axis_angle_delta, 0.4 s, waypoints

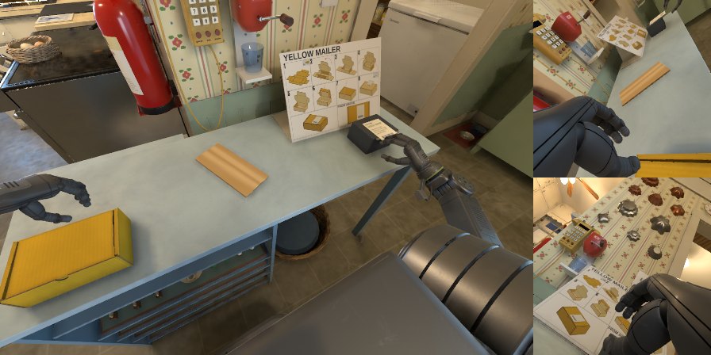R 392 -593 892, 87 20 -46, 47 0 88, 32, tips 12 17 104, 18 61 105, 3 62 105, -11 63 102, -23 64 92. L 508 195 977, 7 -12 -99, -50 85 -14, 26, tips 12 -20 105, 17 -59 106, 3 -58 105, -10 -59 102, -23 -61 92. Base. Head -28 50. Camera 140 -39 1346, 55 -30 -78, -47 -88 1

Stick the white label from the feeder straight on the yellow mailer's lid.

right position: 0.0 0.1 0.0; rotation: -0.99 -0.16 -0.06 0.1; gripper: 3.1; thumb: 0.0 0.0 0.0; index: 0.0 0.0 0.0; ring: 0.0 0.0 0.0; little: 0.0 0.1 0.0
left position: -0.1 0.1 -0.1; rotation: -0.33 0.11 0.94 0.3; gripper: 2.6; thumb: 0.0 0.0 0.1; index: 0.0 0.0 0.0; middle: 0.0 0.0 0.0; ring: 0.0 0.0 0.0; little: 0.0 0.0 0.0
base: -0.6 -6.9 -2.0
